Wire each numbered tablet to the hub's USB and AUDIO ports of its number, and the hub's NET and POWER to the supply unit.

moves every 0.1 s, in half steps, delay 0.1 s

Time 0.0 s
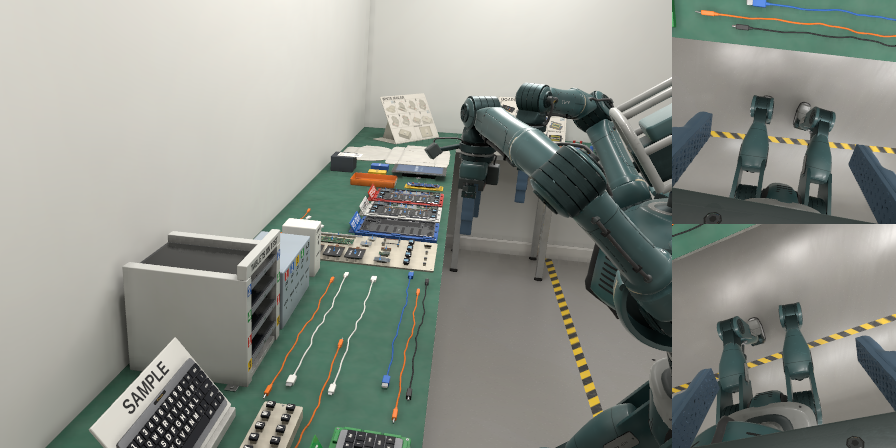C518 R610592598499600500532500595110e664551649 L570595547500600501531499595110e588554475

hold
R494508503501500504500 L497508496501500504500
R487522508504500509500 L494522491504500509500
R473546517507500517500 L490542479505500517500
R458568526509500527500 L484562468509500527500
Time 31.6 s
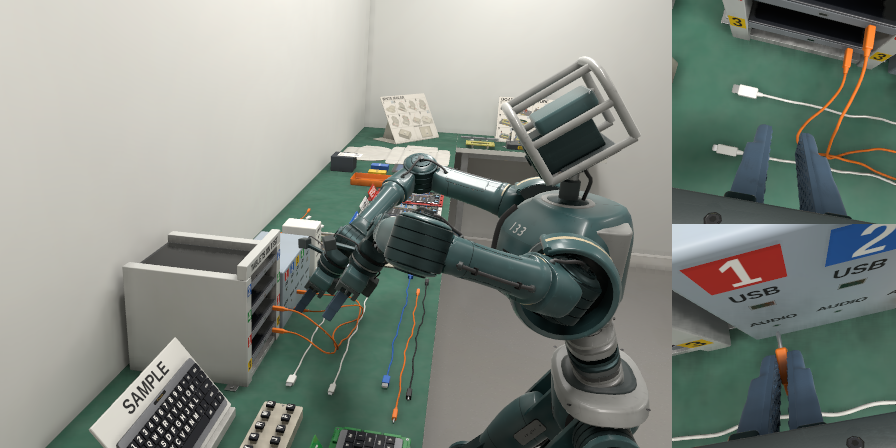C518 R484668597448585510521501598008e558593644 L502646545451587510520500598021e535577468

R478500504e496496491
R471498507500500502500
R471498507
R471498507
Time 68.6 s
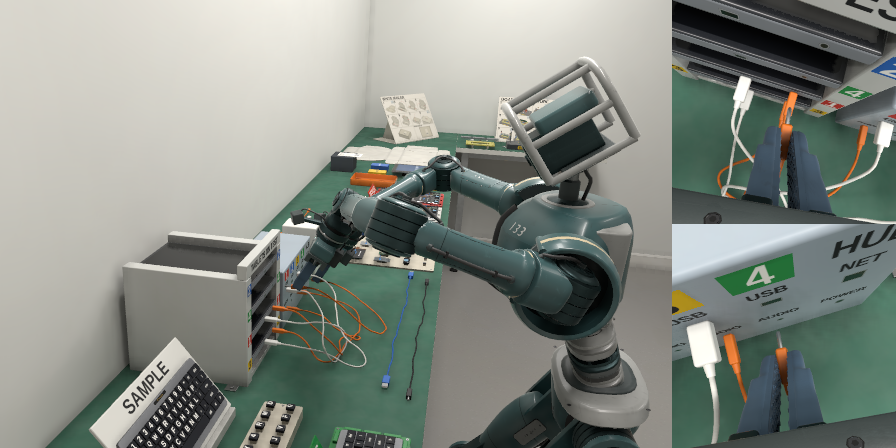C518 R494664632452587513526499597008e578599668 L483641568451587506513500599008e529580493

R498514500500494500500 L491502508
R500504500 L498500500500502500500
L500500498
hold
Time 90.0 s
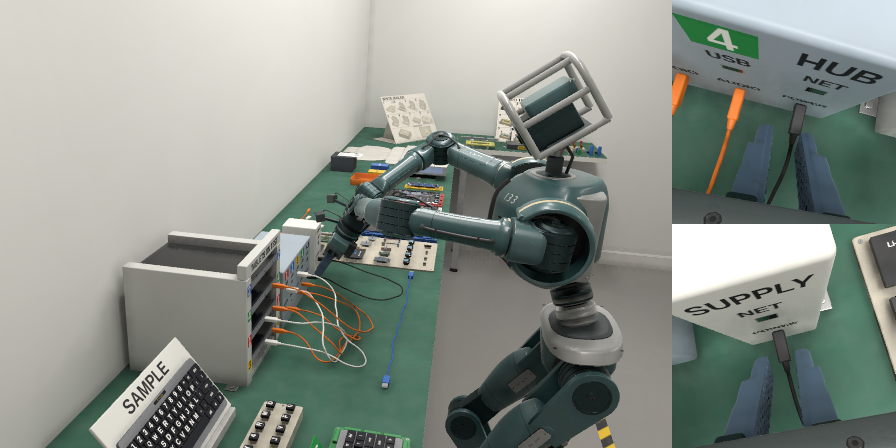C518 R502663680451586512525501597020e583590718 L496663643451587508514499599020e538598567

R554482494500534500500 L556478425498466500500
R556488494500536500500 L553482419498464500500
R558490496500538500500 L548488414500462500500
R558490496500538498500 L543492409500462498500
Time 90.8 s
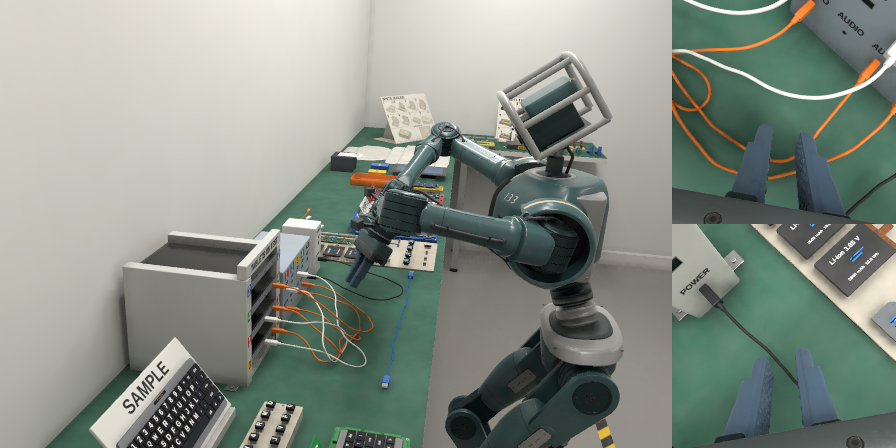C518 R527657678464586535571501571020e585584718 L516657607453587482463499593020e538590545

R559500498500536498500 L529502401498462500500
R559502498500536500500 L529504403498462498500
R559502498500536500500 L529504403498464498500
R559502498500536500500 L529502403500464500500
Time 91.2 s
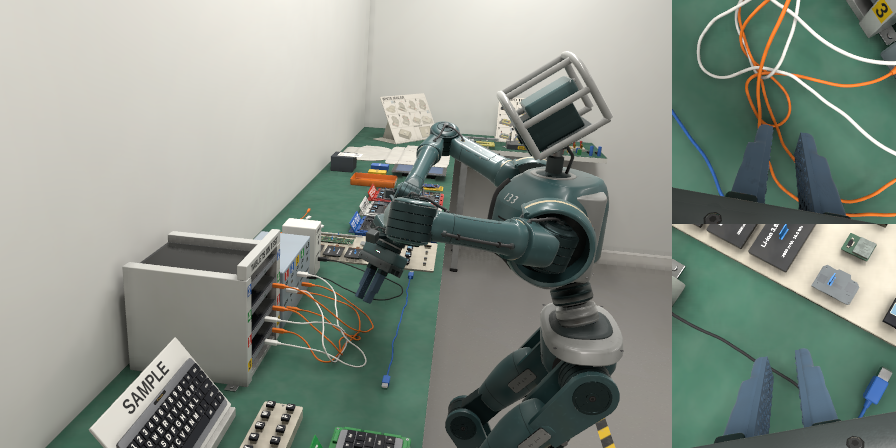C518 R540658678475586543587501549020e584583717 L523658586461587469438500578020e540590531

R558502496500536500500 L530500405500462500500
R558504496500536498500 L530502405498464500500e532500431
R557506498500536498500 L530504405498464500500
R550512497500536500500 L526508410500464498500
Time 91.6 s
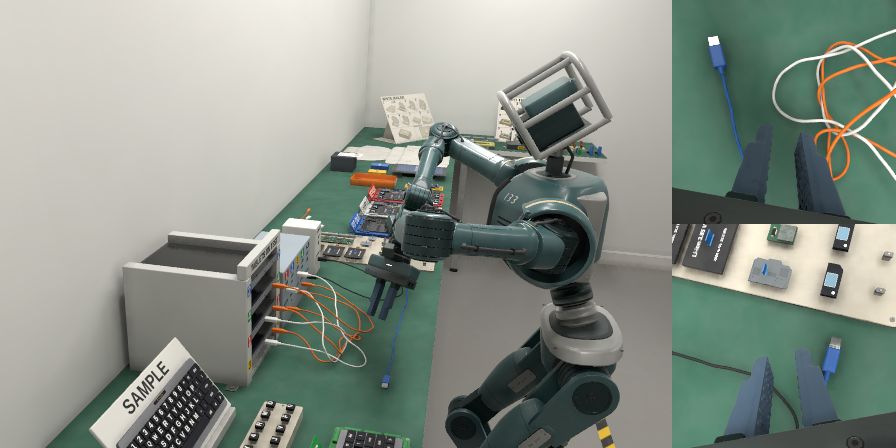C518 R553658677488587548597501523020e583584717 L530658565470587460419499559020e547591515

R538522497500536500500e491508494 L519518413500464498500
R526530499500534498500 L512528423500466500500
R513536502500530498500 L505536436498470500500
R505534503500524500500 L497536452498476500500
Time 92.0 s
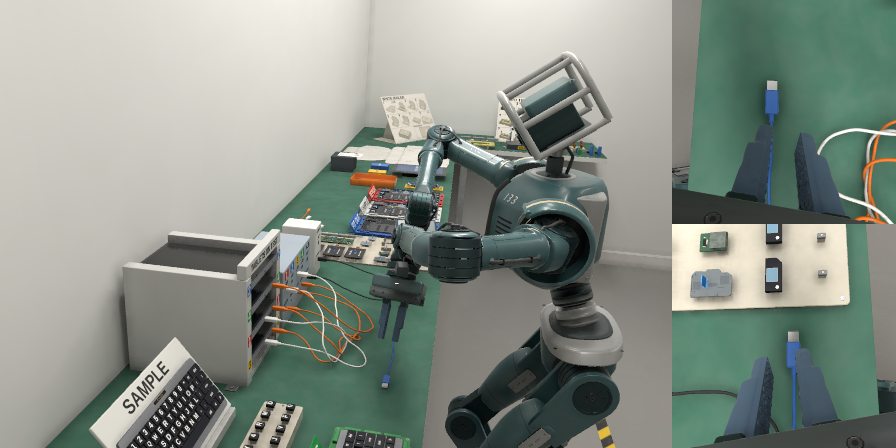C518 R562663677502587550600500497020e581586716 L535662546483587454406500535020e556595500

R503526504500516500500 L494528469500484500500
R500514502500510500500 L497518482500490500500
R500506500
L500502500
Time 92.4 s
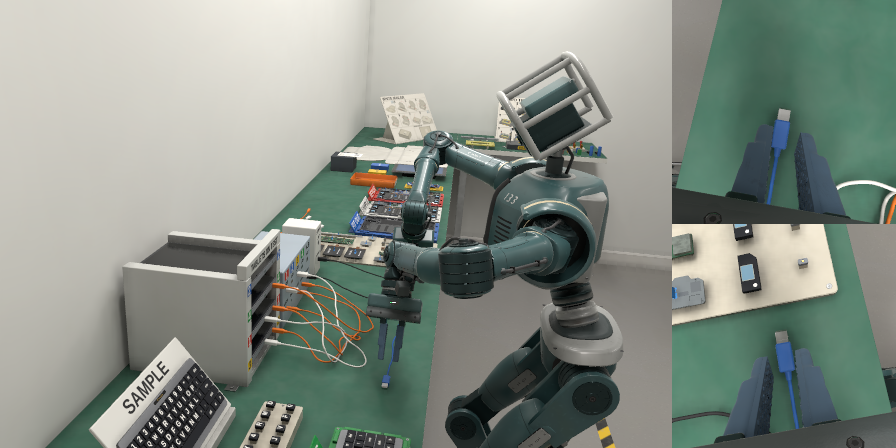C518 R562668678509587549598500483020e580590715 L534668538489587451402500521020e560598496

hold
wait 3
R498500500 L498498502
hold
hold
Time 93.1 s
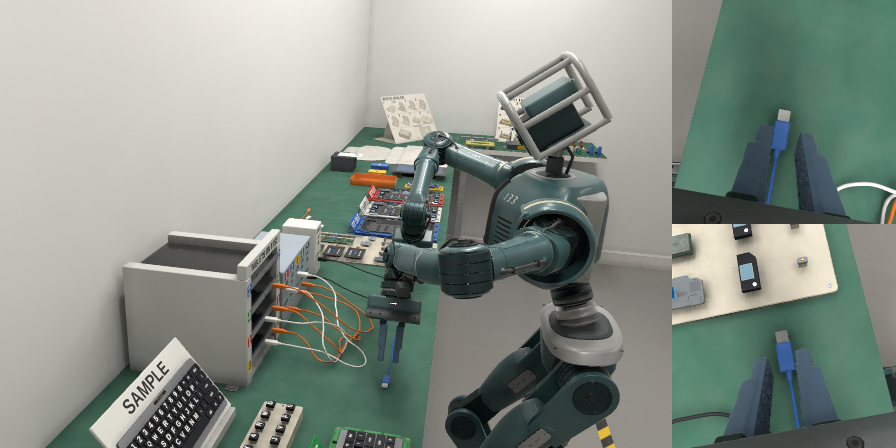C518 R562669678509587549598500482020e580590715 L534668538489587451402500521020e559598496

hold
R501512506500502500500 L499516496500498500500
R502528510 L499532494
R500538512500504500500 L499542492500496500500
R502540510 L499544494e493508505
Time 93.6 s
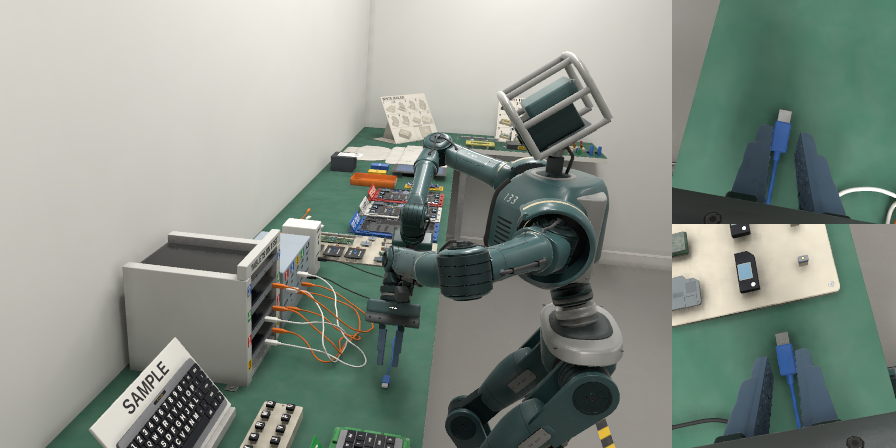C518 R562671679509587549598500482020e580592716 L534672537490586451402500520020e559600496

R501532504 L499536496e494506503
R500522502 L500522500
R500512500 L500512500
R500504500500500500500
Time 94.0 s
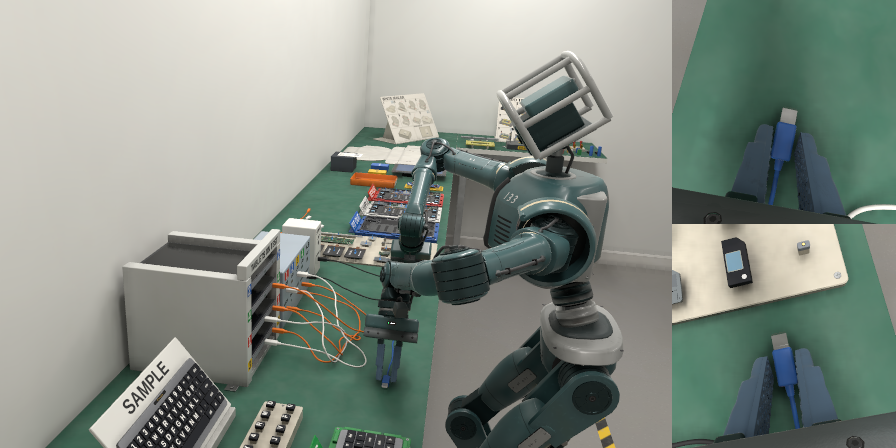C518 R562678680510587549598500480019e579596716 L534679536491586451402500519020e558602497

hold
hold
R500504500500500500480 L500502500502500500480
hold
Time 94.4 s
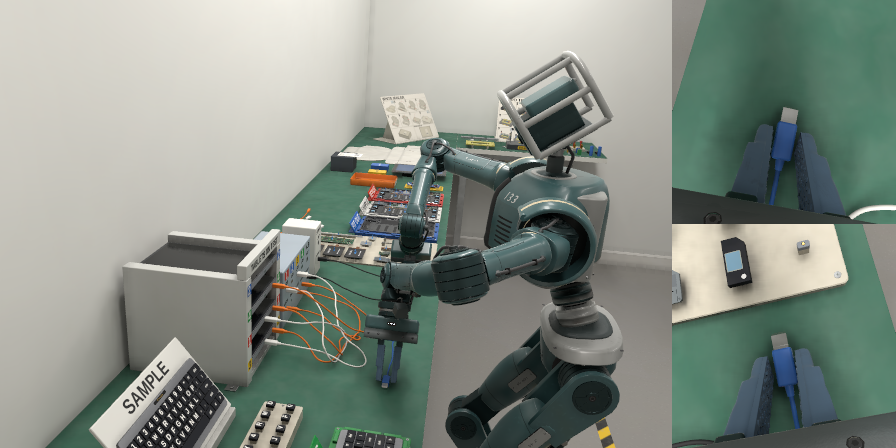C518 R562678680510587549598500480020e579596715 L534679536490586451402500519020e558602497

hold
hold
R502500500500498498500 L498498500
R500494500500494498500 L498486500500502500500
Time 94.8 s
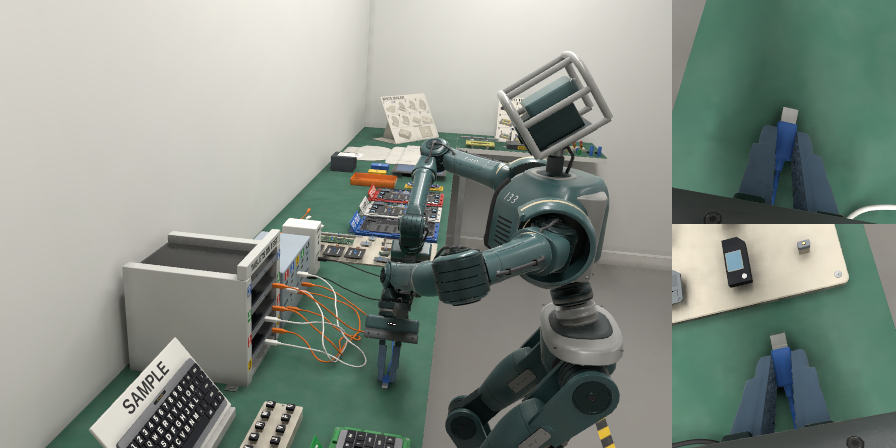C518 R562678680510586549598501480014e579596715 L534679536491587451402500519014e558602497

R498480500500488500500 L497468505500506500500
R496464501498482500500 L495452515500512500500
R490454502500476500500 L485446531500520500500
R482452503500470500500 L475442553500526500500
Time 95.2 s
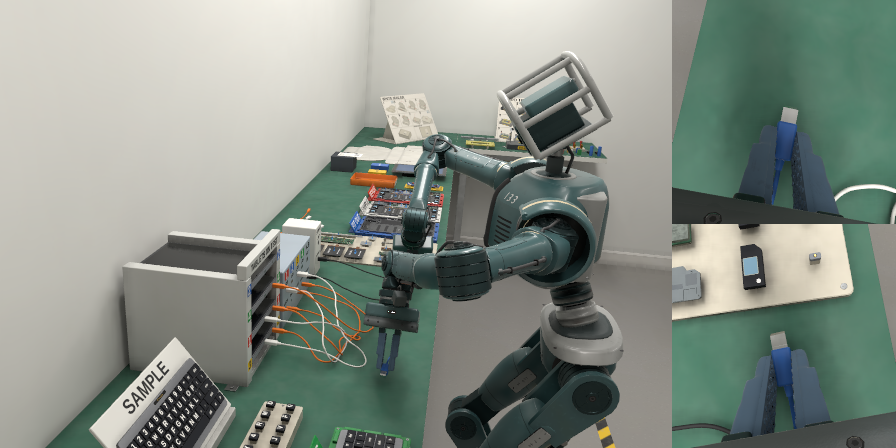C518 R561673680504587549600500491014e580593716 L533671539487587452403500526014e559600497

R472454505500466500500 L470446568498530500500
R465460506500466500500 L465452579498532500500
R461466507500466500500 L467460587500534498500e461468564
R459468507500466500500 L472468594502536500500e464472570
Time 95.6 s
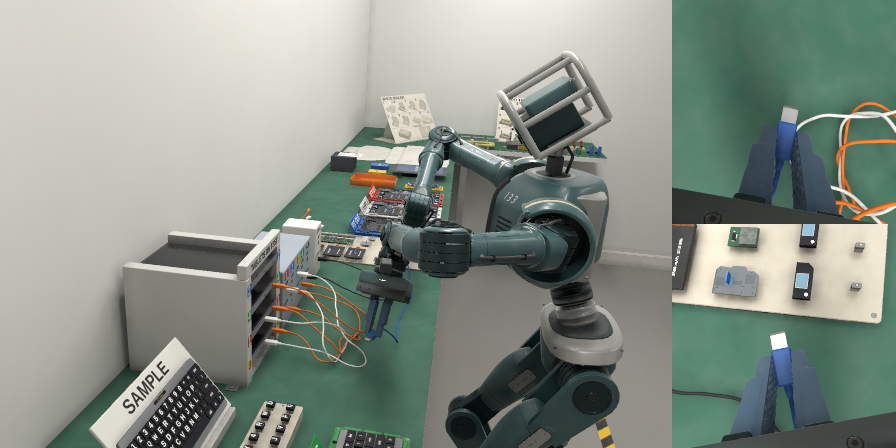C518 R555663681492587549599500516014e584587718 L525660555476586456412500547014e552594506

R459468507500466500500 L477474600502536500500e466478571
R457472508500466500500 L482482603500536500500e467484577
R452476507500466500500 L484486604500536500500
R450478507500466500500 L487486606502536500500
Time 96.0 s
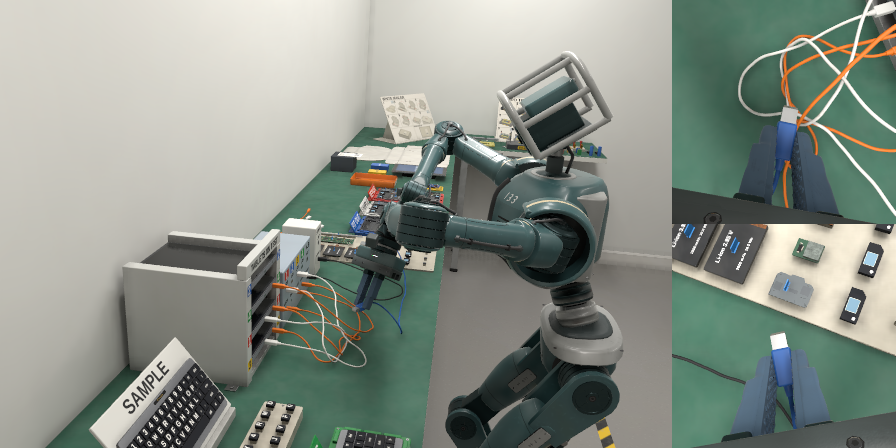C518 R546657683479587546591500541014e588583720 L521655577466587464428501570014e544588522

R450480507500466500500 L489486608502536500500
R452482507500466500500 L489486608500538500500
R453482508500466500500e516492509 L489486608500538500500
R451482509498466500500e518490509 L489486606502536502500
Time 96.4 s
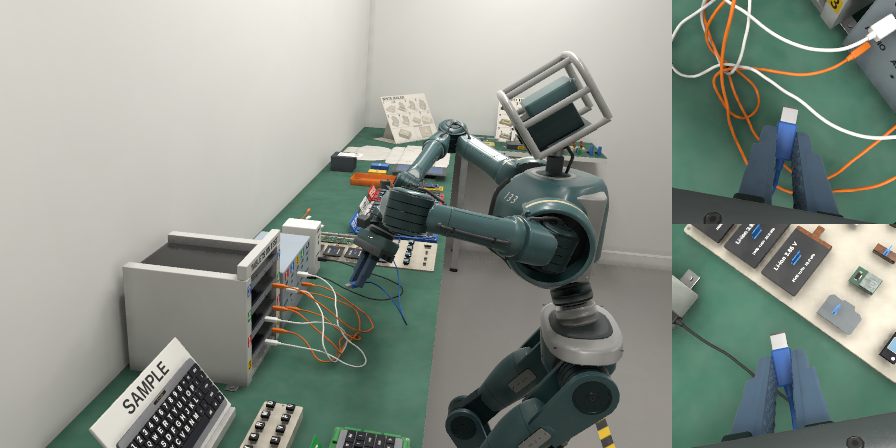C518 R535652684468587539577500564014e591582722 L518652601457587475451501587014e539587539

R450484507498464500500e516496509 L489486608502536502500
R450488505500464500500e510506508 L487488608502536500500
R450492507500466500500 L480490603502536500500
R450500507500466500500 L471494597500536500500
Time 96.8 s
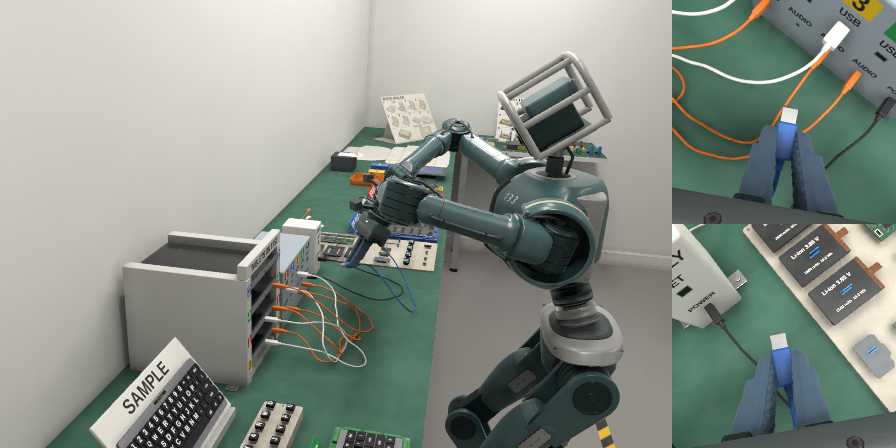C518 R524649686459587528558500582014e593582724 L515649624452587488476500597014e538587556

R448504507500464502500 L457502587500536500500
R448508507500464502500 L444512575502536500500
R452508507500468500500 L438522560502534500500
R460506505500472500500 L443532545502530502500
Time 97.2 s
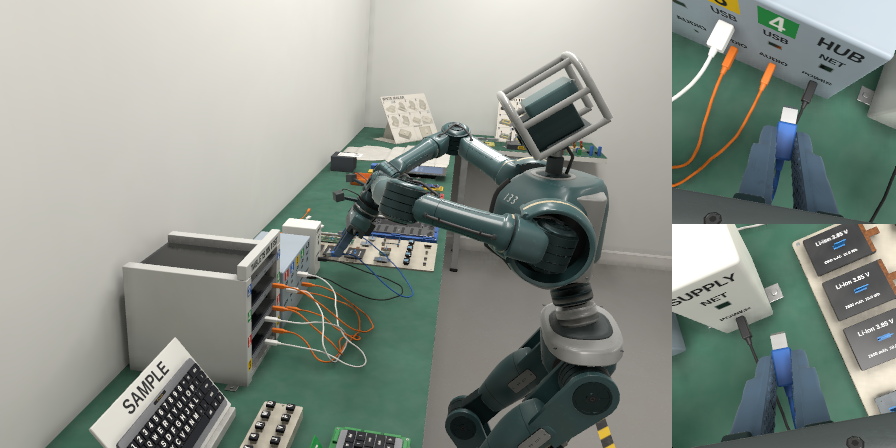C518 R513650687453587517534500594014e594585725 L504650643451587501503500600014e539590567

R470506503500478500500 L458532528502524502500
R478504504500486500500 L474528513500516500500
R488500500500492500500 L486518502500508500500
L494508499
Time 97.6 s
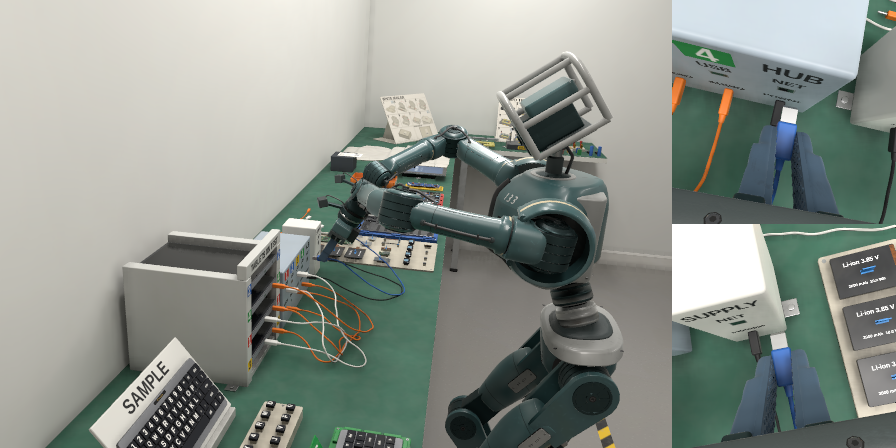C518 R506651688451587510520500598014e592587725 L496656648452587509519500598014e539596571

hold
L500500500500500500500
L500500500
hold
R500502498
R494510487 L497500496500500502500
